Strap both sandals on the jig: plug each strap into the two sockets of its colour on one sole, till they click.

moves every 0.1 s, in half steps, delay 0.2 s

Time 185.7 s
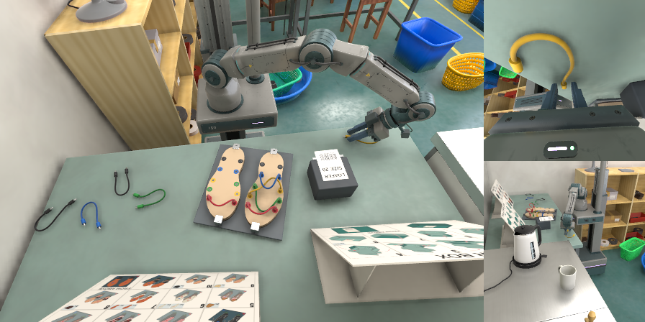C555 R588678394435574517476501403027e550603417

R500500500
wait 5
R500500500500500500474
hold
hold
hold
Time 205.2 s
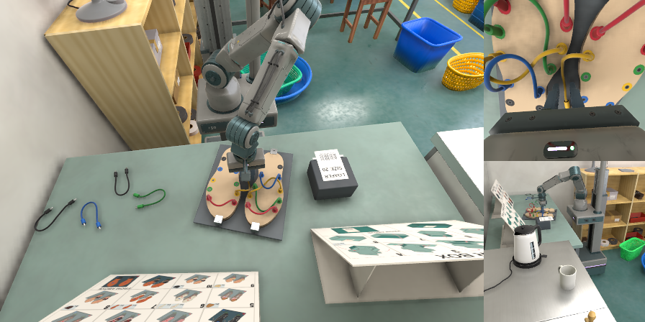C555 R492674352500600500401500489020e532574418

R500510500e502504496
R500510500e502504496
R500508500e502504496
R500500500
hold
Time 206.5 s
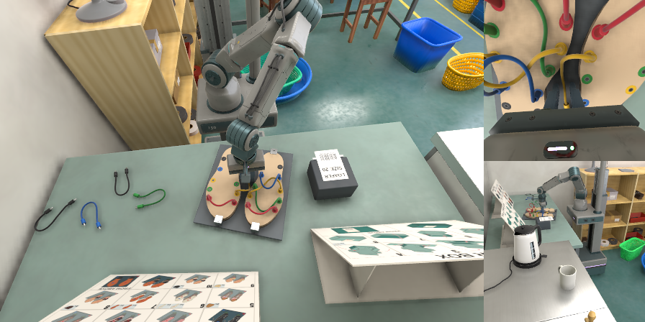C555 R492677352500600500401500489014e532575417

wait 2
R498494498
R498486494500500498500
R493474490
R489466487
R485456483
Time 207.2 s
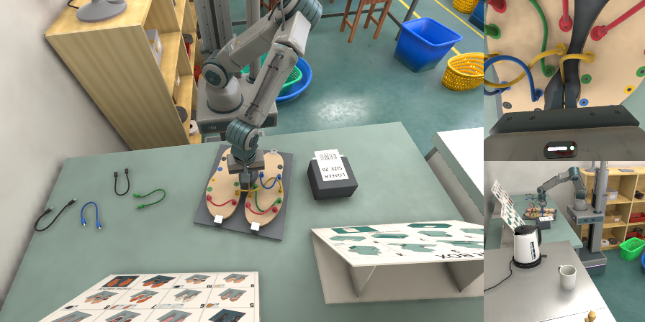C555 R492675351500600500401500489003e532574417

R481448481
R467446486500498500500e480484499
R455450493e478484497
R442456504500496500500e472480496
R433464510500496500500
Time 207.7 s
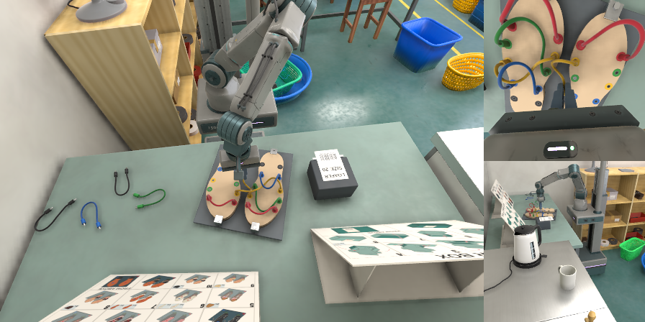C555 R487664347501600500401501488003e528570417

R433480512500494500500
R442494506500494502500
R458512497500494502500
R473524488
R486536477500496500500
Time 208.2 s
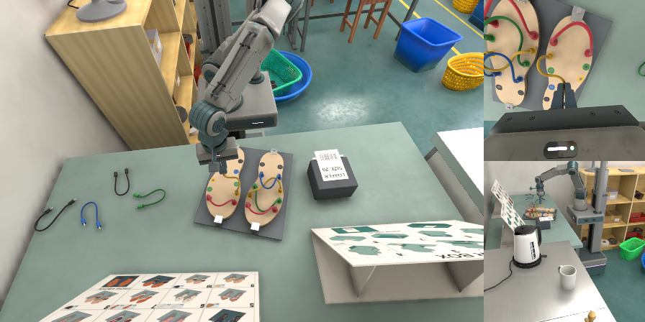C555 R472657349501600500401501484003e520565415

R500540468500496500500e503528460
R506538464500496500500e505530460
R510532463500496500500e506528466
R508522467e500520474
R506516474e501516480
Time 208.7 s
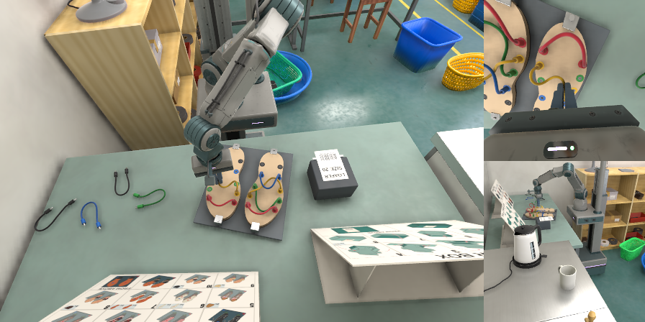C555 R469665343500600501402500481003e519570406

R503510482e501512486
R501506488498498500500e501508492
R501502492
hold
hold
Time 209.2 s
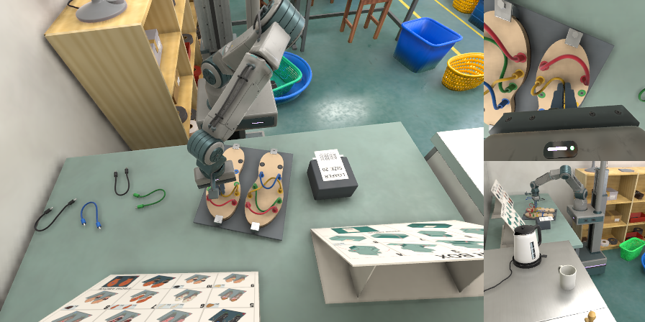C555 R470669337500600500402500479003e519574401

hold
hold
hold
R500500500500500500519
hold
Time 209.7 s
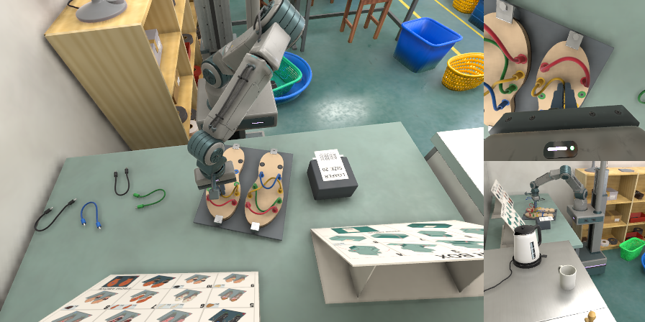C555 R471669337500600500402500479003e519574401

hold
hold
R500496502
R500486502
R500472500
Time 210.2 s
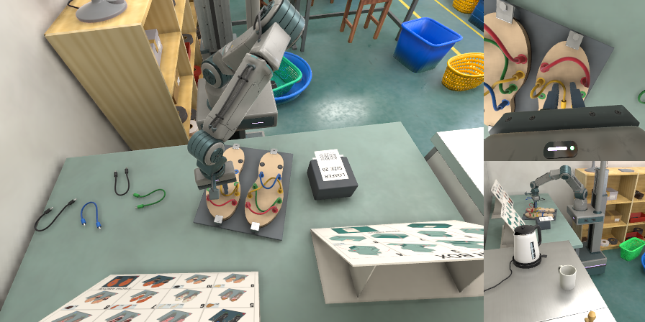C555 R471669337500600500402500479022e519574401

R500456498
R498450500
R500458502
R500472500
R500488500
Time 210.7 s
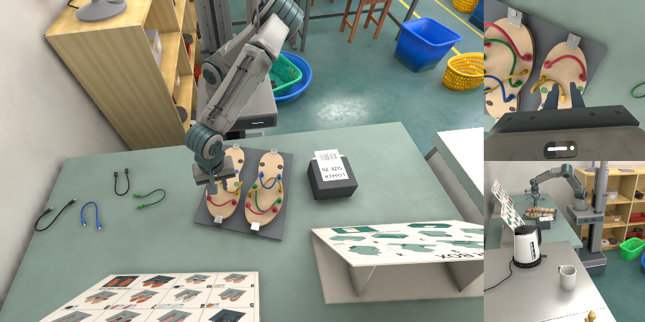C555 R471662337500600500402500479022e518571404

hold
hold
R500500500
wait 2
R500498504508500501504e507514490
R501498510518502503512
R499500520534502506500
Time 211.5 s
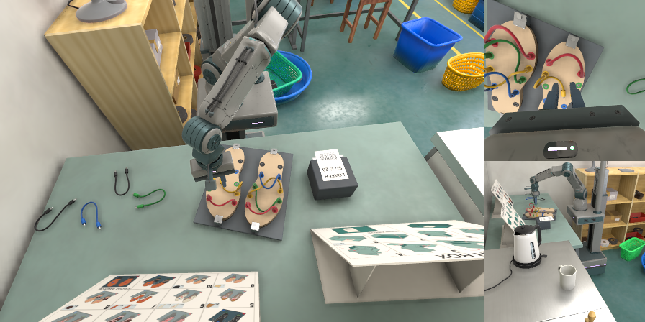C555 R471658337500600500402500479022e517569405

R498502526547502509504
R498508528555502510500
R500514524557502512500e504572432
R497522520557502510500e499580430
R497528516553502511500e492582432
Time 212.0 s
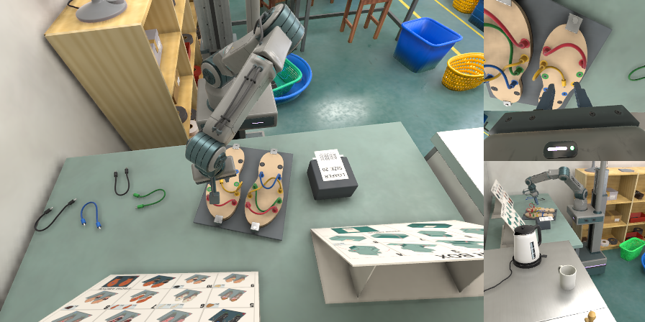C555 R471658342495595530402501481038e518578396

R497524512543502507500
R499516508528502504500
R500506504514500501500
hold
R500500500500500500500
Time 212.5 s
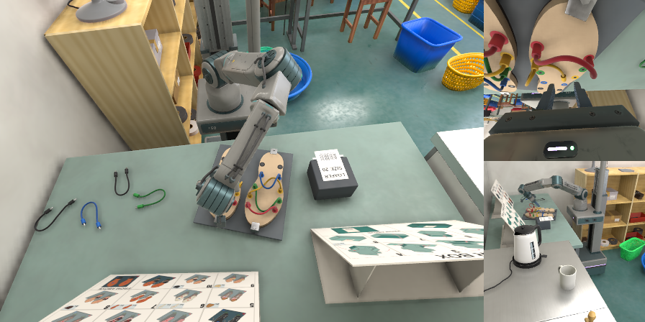C555 R470663345489576565402500483038e517595382

hold
hold
R500502500500500500492
R500506502
R500510504502500500500
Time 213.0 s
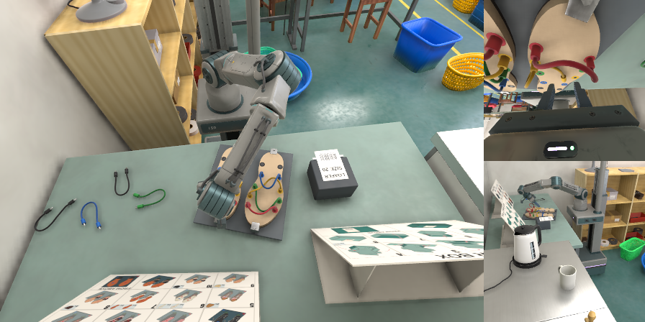C555 R470664345489574566402500483038e516596381

R500510506
R498510506502500500496
R498510506
R500510504502500502500
R500510504
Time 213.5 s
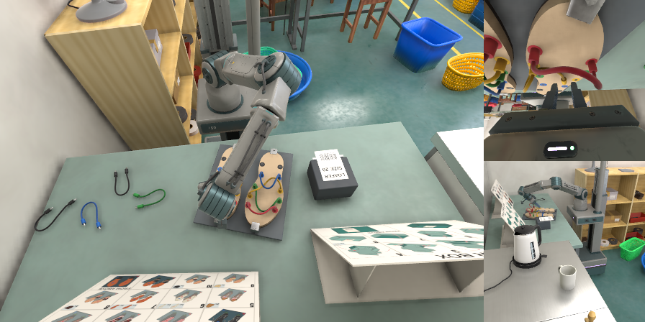C555 R470666346489573567402501483026e517597381

R500510504502498500500
R498510506502498500500
R498510504502500500500
R500510502
R500508502
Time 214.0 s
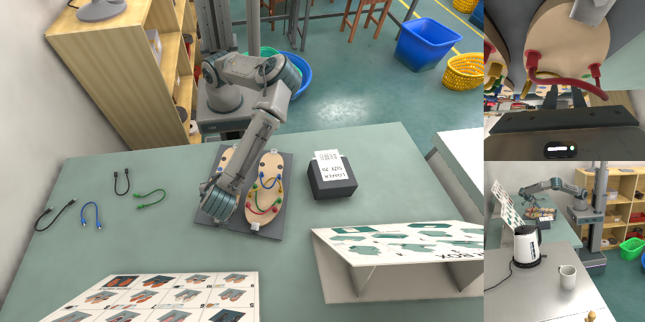C555 R470669348488572568402500482026e517598381

R500508502
R500500500
hold
hold
hold
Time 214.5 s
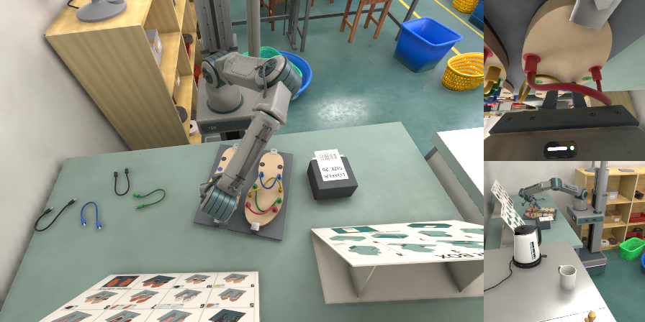C555 R470670348488572568402500482026e517599380

hold
hold
R500500500500500500474
hold
hold
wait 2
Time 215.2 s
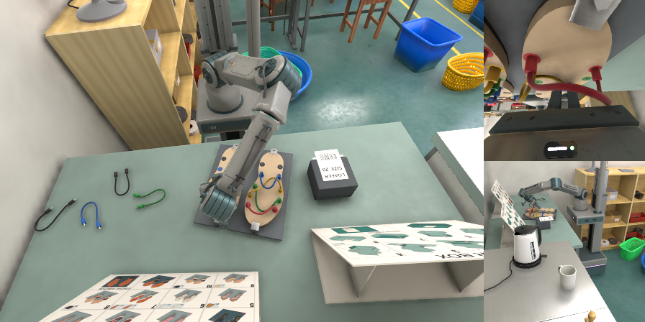C555 R470670348488572568402500482010e517599380

hold
R504490498
R506482496498498500500
R508474493490496499500
R506472494478492495500
R500476496463486492500
R494484500453480489500e518424569
R492490503449478485500e511416579
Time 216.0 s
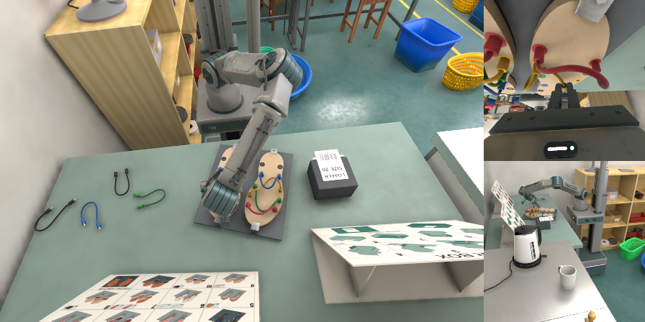C555 R471665346487577563402500480010e518594384

R490492505447478483500e497412582
R486492505445478480500e477408584
R486492505446476477500
R488492503448476475500
R488492503448478475500
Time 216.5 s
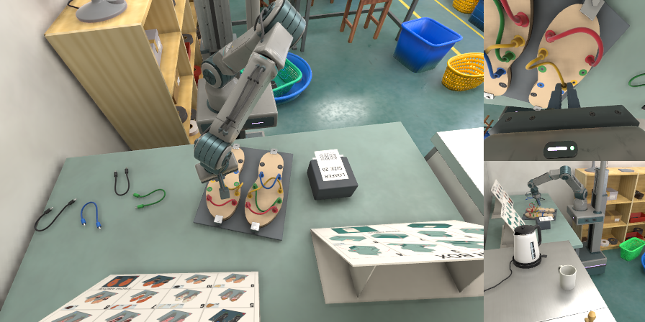C555 R469663347491597522408500462010e519573402

R486492505450478471500
R486492505450478469500e379428554
R484492503452476467500e380448536
R486494505454476467500e399470517
R486494505458476465500
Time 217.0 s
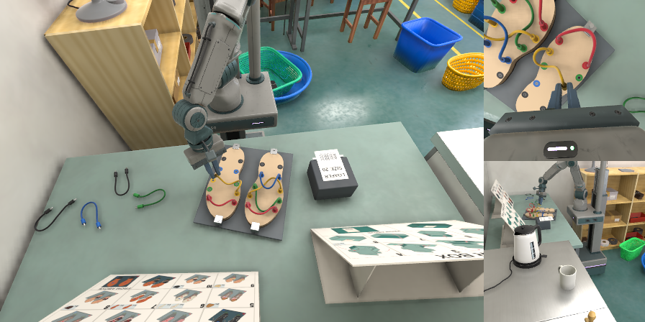C555 R466662348515597479417501444010e496552419

R488496505460478465500
R490504501466482470500
R492512501474486478500
R496516500485492487500
R498516500
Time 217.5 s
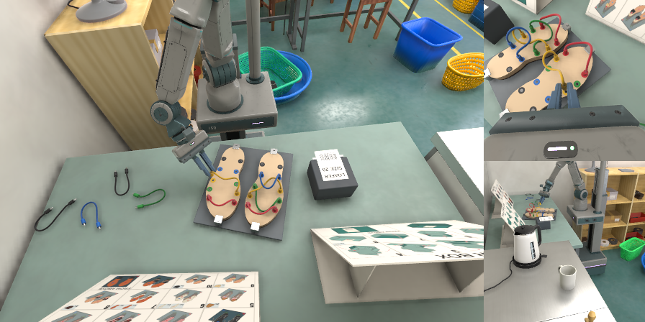C555 R463661350547575454429501429010e477550415

hold
hold
R500500500
hold
hold
R500504502
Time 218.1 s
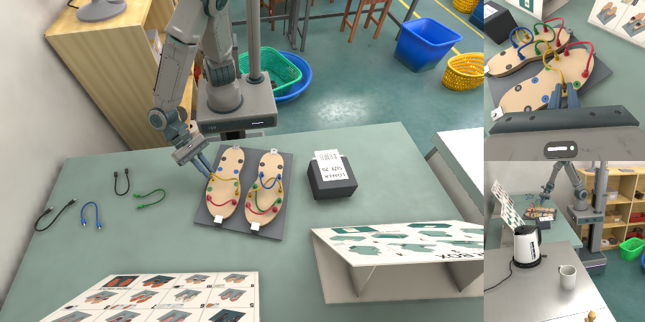C555 R463664350553569451432500427010e476553408

R500508502
R502510502
R502512502
R500512502
R500512500
R500510500
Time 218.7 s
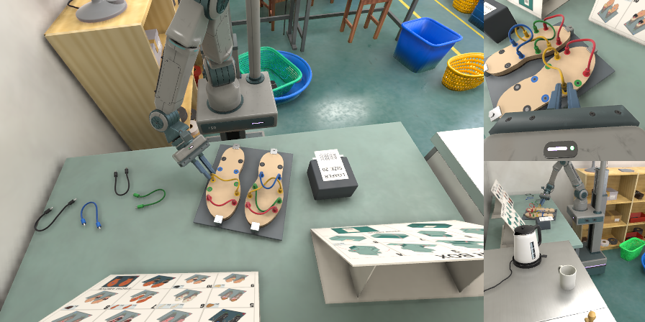C555 R463666350553569451432500427010e476554406

R500510500
R500512500
R500514500
R502516500
R502516500
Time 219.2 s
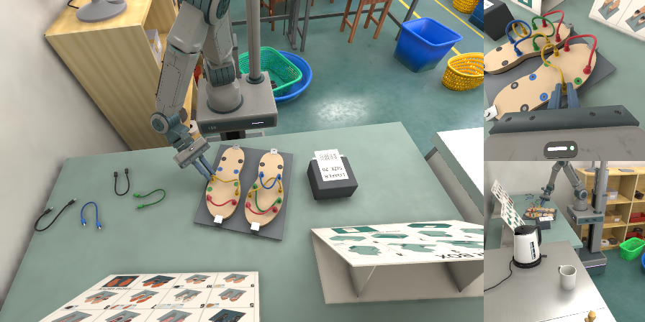C555 R463669350553569450432500427010e476556403

R502518500
R502518500
R502524500
R502528500
R502534500
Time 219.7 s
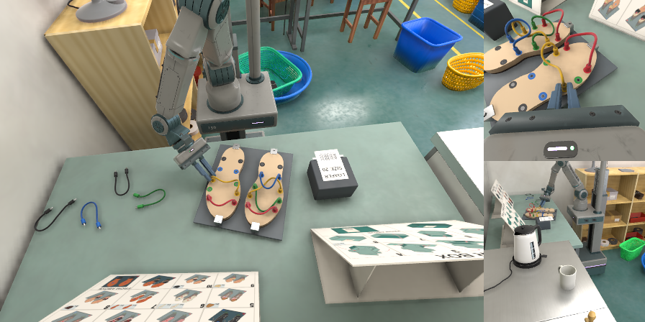C555 R463670350554567449432500427010e475557401

R502538500
R500502498502500500500
hold
hold
hold
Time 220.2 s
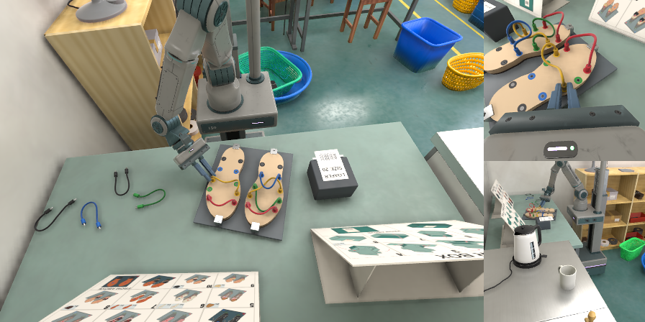C555 R463670350555565448432500427010e474558400

hold
hold
R500502498500500502512
hold
hold
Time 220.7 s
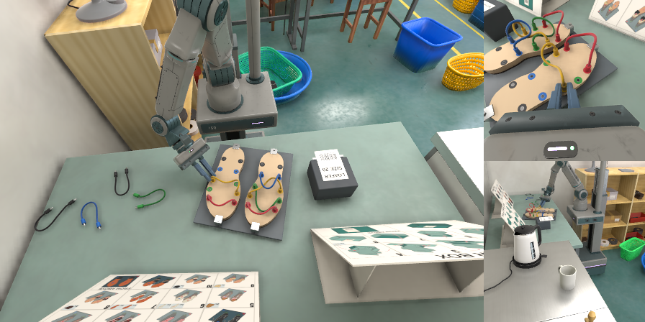C555 R463670350555566449432500427012e475558400

hold
R498496500
R496490504
R489482509
R477474512504498506500
R462472506511496513503
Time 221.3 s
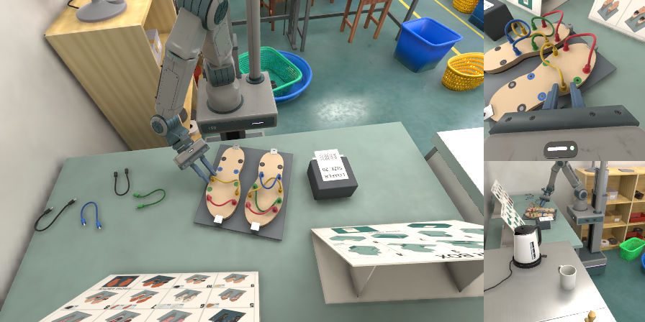C555 R462669350554567449432499427022e475557401

R448480499522492523500e512486523
R433490490530492532503e522498505
R425498485535490540500e533510486
R423500483535488546503e540522471
R421504481535486548500e545532457
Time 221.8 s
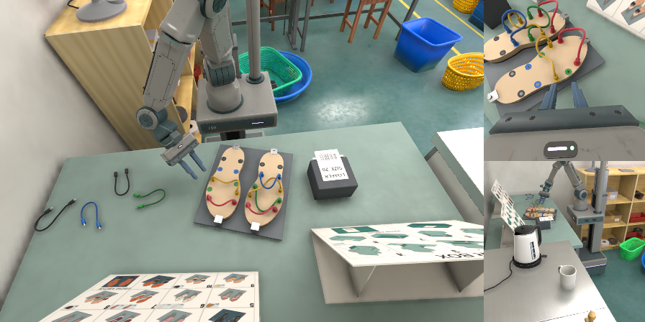C555 R452664351546580461435500424028e476554407

R421504481535488548503e549542447
R421504483533488548500e548552441
R423502483531488548503e550560441
R423504483531488548500e548568439
R421504481529488550503e546574439
